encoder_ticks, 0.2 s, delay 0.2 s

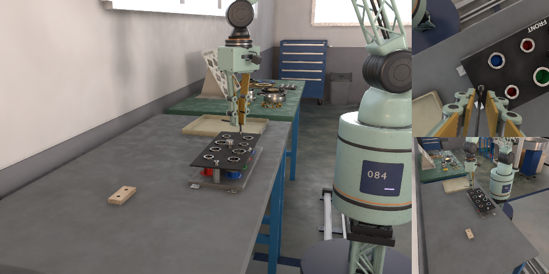R joints 70 21 135 1 25 53, 208 -477 909, 0 0 -100, 84 -55 0, 22. Torso joints 37. Base. Camera 1432 -188 1218, -91 -30 -29, -31 95 -1
2841,2285,3580,2055,2328,2650,22,37,0,0,2048

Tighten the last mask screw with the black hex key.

2841,2290,3582,2056,2320,2649,0,37,0,0,2048
